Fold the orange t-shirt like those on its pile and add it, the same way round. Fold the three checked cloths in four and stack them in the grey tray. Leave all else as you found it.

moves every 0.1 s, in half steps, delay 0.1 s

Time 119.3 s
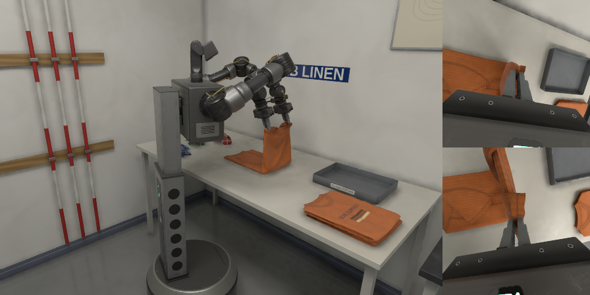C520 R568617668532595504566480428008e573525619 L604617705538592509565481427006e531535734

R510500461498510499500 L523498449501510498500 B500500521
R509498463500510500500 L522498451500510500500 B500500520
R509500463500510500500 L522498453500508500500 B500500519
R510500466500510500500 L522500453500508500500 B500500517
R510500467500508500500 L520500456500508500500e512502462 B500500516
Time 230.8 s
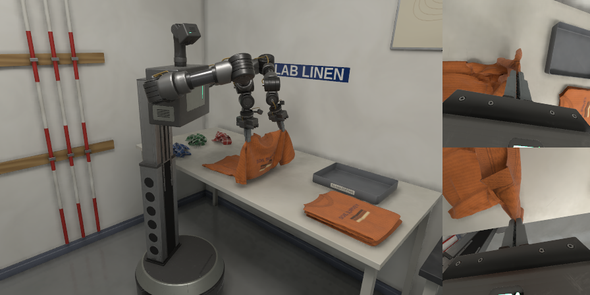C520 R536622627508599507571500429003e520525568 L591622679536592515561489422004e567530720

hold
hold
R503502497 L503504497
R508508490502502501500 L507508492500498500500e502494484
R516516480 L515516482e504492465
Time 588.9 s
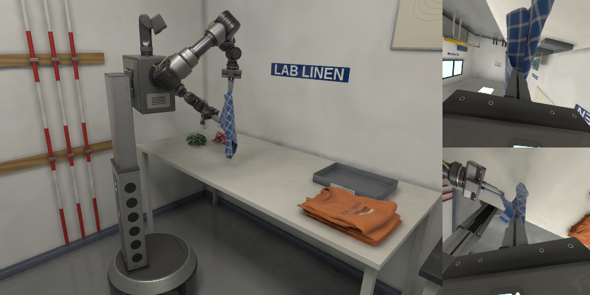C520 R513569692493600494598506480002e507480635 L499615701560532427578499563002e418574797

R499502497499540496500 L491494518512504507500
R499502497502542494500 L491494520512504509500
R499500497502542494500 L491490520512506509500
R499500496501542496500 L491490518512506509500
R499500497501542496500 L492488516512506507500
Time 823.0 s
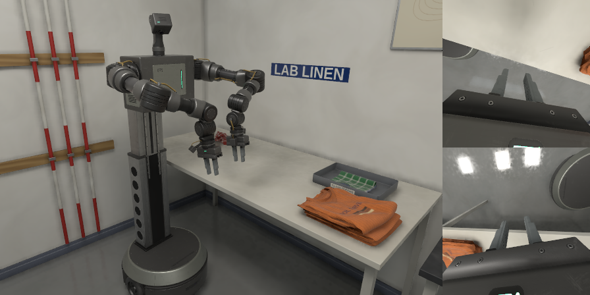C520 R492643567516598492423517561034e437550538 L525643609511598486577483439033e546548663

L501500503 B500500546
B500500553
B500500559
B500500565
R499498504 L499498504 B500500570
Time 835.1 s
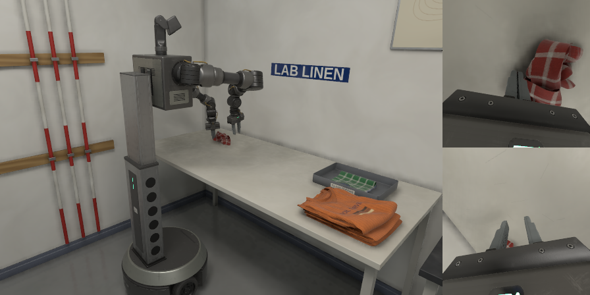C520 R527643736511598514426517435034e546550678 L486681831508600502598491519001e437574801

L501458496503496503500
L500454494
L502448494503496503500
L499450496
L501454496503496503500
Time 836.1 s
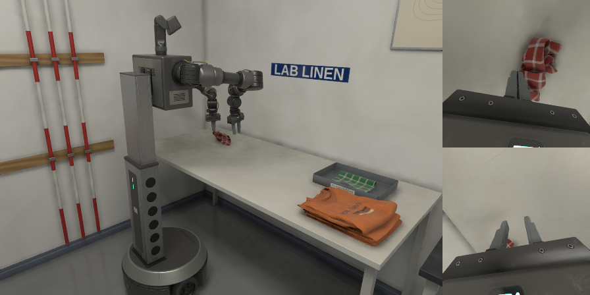C520 R527642736511598514426517435034e546550678 L486664829505600506597494523001e434560809

hold
L500500500
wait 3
R501500496502500501500 L500490500500498500500
R502498494505500504500 L501478498
R503496486509500510500 L503456497501496498500
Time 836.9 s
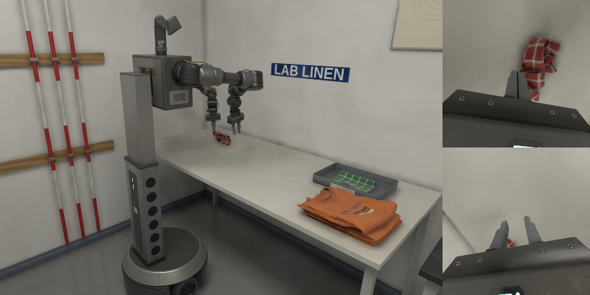C520 R527643736511598515426518435034e546550676 L486663829505600506597494523001e433559810

R505494481514502514500 L505440493501494496500
R508494473519502518500 L506422489501494496500
R507494470521502518500 L505412487501492496500
R506492472522502521500 L506404483501492496500
R505492474522502521500 L507406481501492496500e479436516
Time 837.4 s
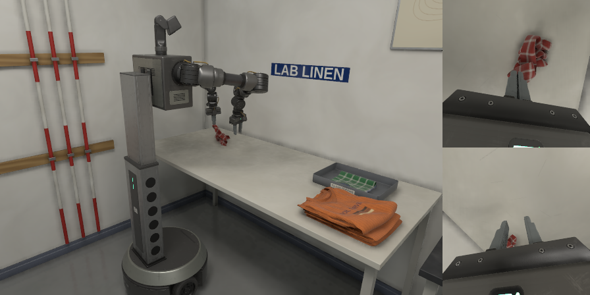C520 R528641731499596527423517438034e553553658 L487647827507599507596491528001e428547816

R504492476523502523500 L507406481502492494500e482436515
R504492478524502522500 L508410479499492496500
R503490480522502521500 L506408477499490496500
R502490482521502518500 L507412475499490497500
R500490483519500518500 L508410471499492497500e494438498
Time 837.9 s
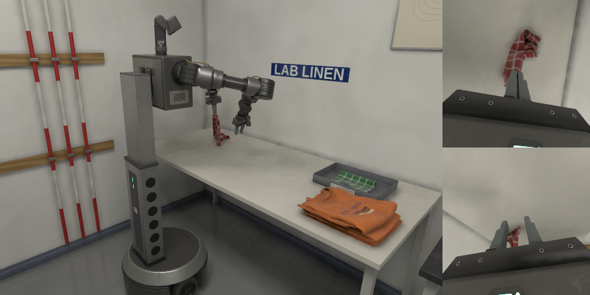C520 R529639726486589543420515442034e556557640 L488627823510599508593488534001e425536818

R502490484519500518500 L507410469496492499500e501426492
R502492484517502517500 L507410462496492501500e503418486
R502492484518502515500 L506408460496490501500e504418482
R499494485518502515500 L506412455496492499500e506420479
R501492485518502515500 L506412453496490499500e503420475
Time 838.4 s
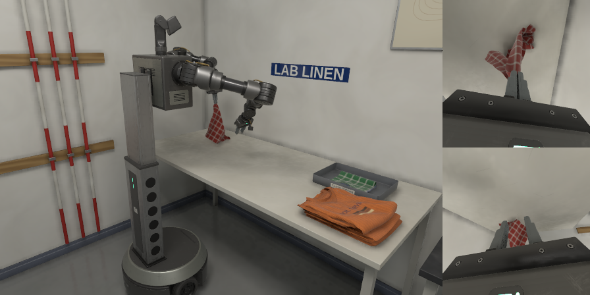C520 R529637722474578557417513445034e554561623 L490604814511599507590487541001e425515815

R500490487517502517500 L507416451496492499500
R498492487517500517500 L508418448496492501500e507434470
R497490490517500517500 L509422446496492501500e507436469
R497492490518502515500 L510426444497490501500e508438467
R495490492517502517500 L511432440496490499500e510446466
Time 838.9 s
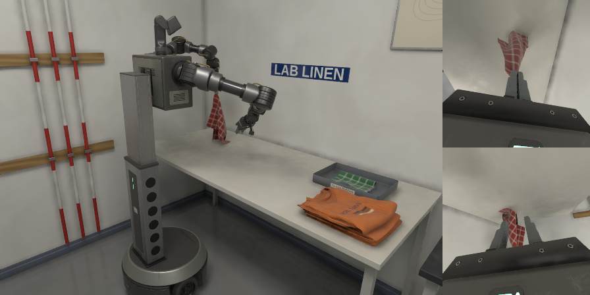C520 R529635719466567566416509447034e552564615 L492586803512599506587487547001e425502810

R495490492517502517500 L514438439496490499500e510444461
R494490493517502517500 L514440437496492499500e513448458
R494490493520502516500 L518442434496492499500e517456459
R494490493520502516500 L520448428496492501500
R491490495517500517503 L524450422496490501500
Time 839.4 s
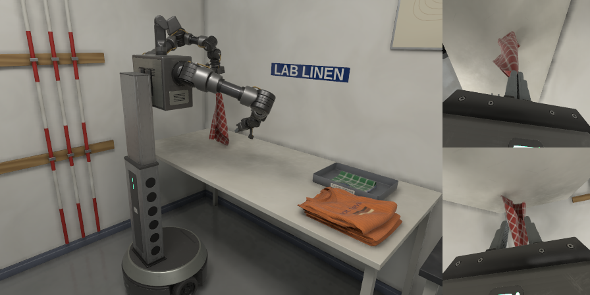C520 R528633718460551576414506450034e550567609 L495571789512599504583487554001e427490801

R493490495517502517500 L526452418496490499500e526458446
R494490493517502517500 L526456418496492499500e523456442
R494490493516502514500 L523462421496492499500
R493492495515500512500 L520470428496494501500
R494494498511500510500 L517480449
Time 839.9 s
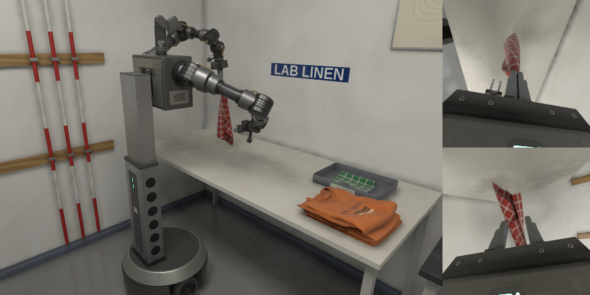C520 R526630716455533583413501451037e546573604 L501560768513599502578489561001e435481787

R496496501 L512488468498496499500
R499498502503502503500
L499498496
hold
hold
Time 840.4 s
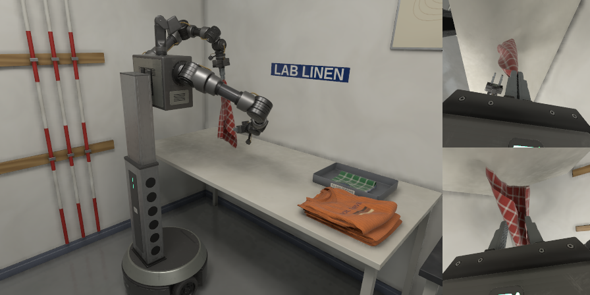C520 R526630716454527584412500452037e545574604 L503557762513599501577489563001e436480785

hold
hold
hold
L500500500
hold
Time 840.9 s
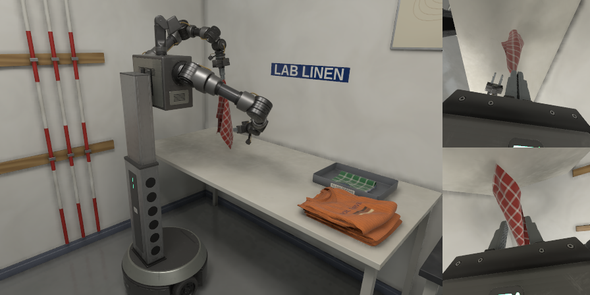C520 R526630716454527584412500452037e545574604 L503557762513599501577489563001e436480785

hold
hold
hold
hold
hold
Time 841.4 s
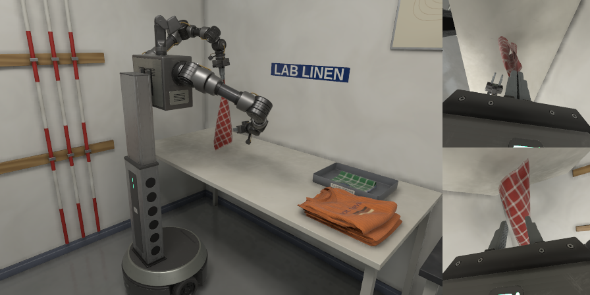C520 R526630716454527584412500452037e545574604 L503557762513599501577489563001e436480785

hold
hold
hold
hold
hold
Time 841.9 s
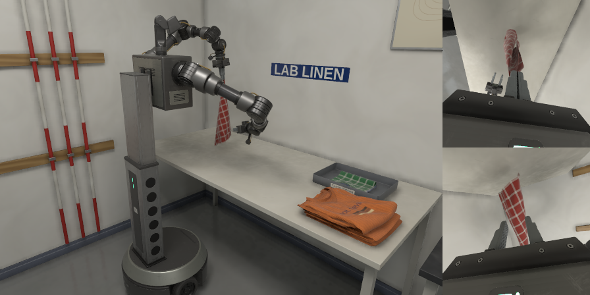C520 R526630716454527584412500452037e545574604 L503557762513599501577489563001e436480785

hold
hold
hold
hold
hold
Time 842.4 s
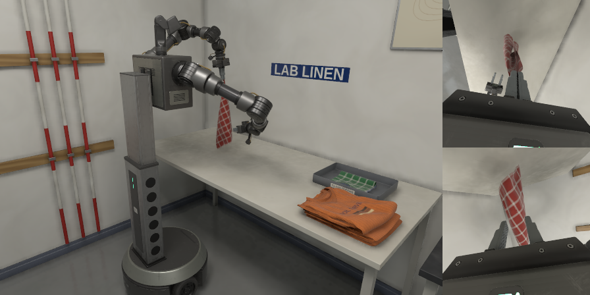C520 R526630716454527584412500452037e545574604 L503557762513599501577489563001e436480785

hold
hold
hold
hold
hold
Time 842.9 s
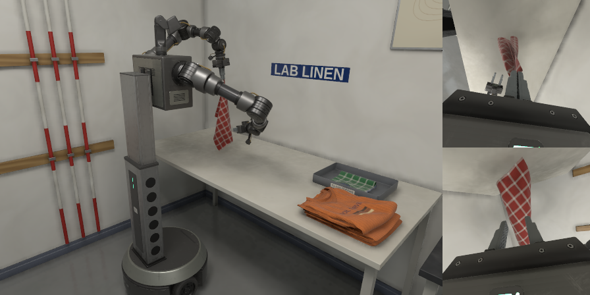C520 R526630716454527584412500452037e545574604 L503557762513599501577489563001e436480785

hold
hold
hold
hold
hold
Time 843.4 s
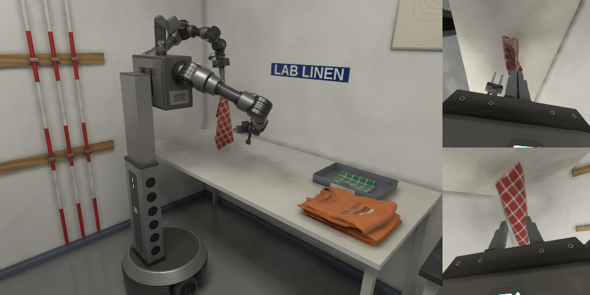C520 R526630716454527584412500452037e545574604 L503557762513599501577489563001e436480785

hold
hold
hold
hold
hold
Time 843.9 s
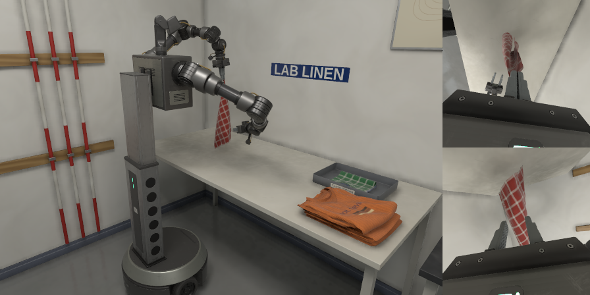C520 R526630716454527584412500452037e545574604 L503557762513599501577489563001e436480785

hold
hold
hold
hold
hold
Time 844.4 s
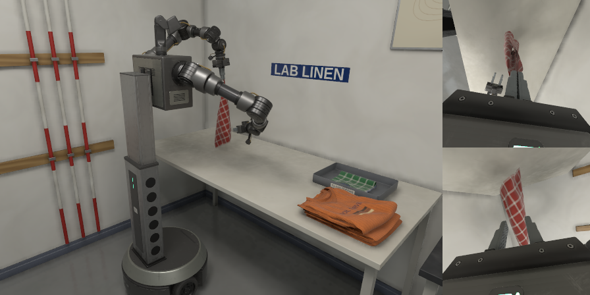C520 R526630716454527584412500452037e545574604 L503557762513599501577489563001e436480785

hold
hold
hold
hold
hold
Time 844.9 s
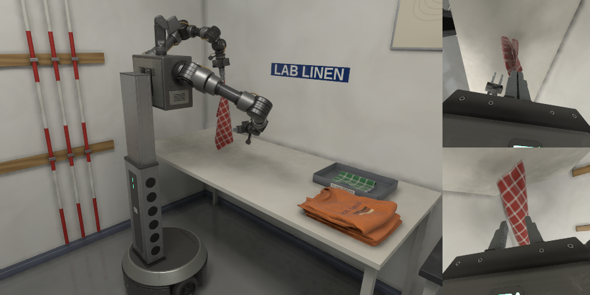C520 R526630716454527584412500452037e545574604 L503557762513599501577489563001e436480785

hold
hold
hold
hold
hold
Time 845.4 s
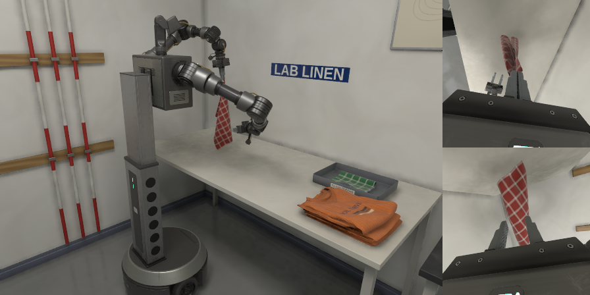C520 R526630716454527584412500452037e545574604 L503557762513599501577489563001e436480785

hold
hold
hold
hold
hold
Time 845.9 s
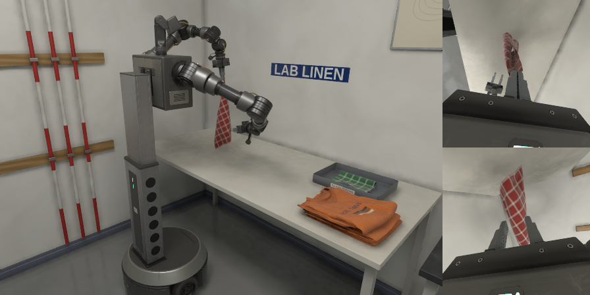C520 R526630716454527584412500452037e545574604 L503557762513599501577489563001e436480785

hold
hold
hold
L500500500500504500500
L500500500500508500500
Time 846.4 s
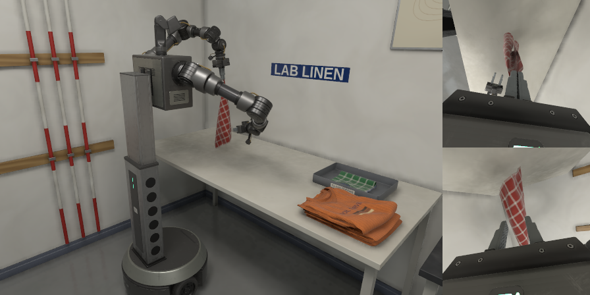C520 R526630716454527584412500452037e545574604 L503557762513599501577489563001e436480785

L500500500500516500500
R498498499500498500500 L499498502500524500500
R497498501 L499498502500530500500
L500498500500534500500
R499498504 L498500499500536500500
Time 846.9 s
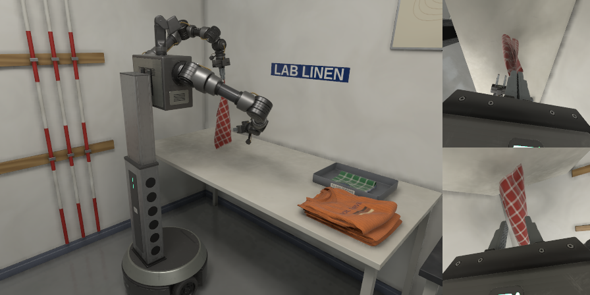C520 R526630716453527584413500451037e546574604 L503557762513599499585489551001e436480785

R499496502500498500500 L500500500500538500500
R499496502 L500500500500538500500e494492498
R499496504 L500500500500538500500
L498500499500538500500
R499496504500498500500 L498500499500538500500
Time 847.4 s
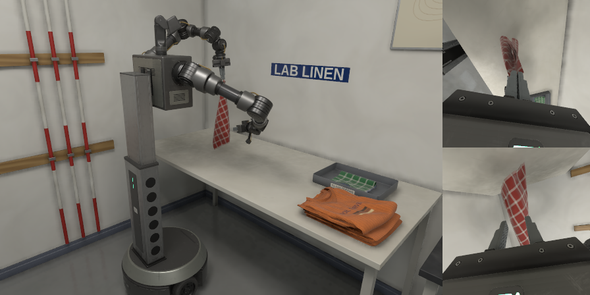C520 R525629717452527583413500450037e546574605 L503557762512599496597490523001e435479785

R497496503 L500498500500538500500
R496496505 L500498500500536500500
R496496505 L500500500500536500500
R499494504502498501500 L498500499500538500500
R499494504 L500500500500538500500
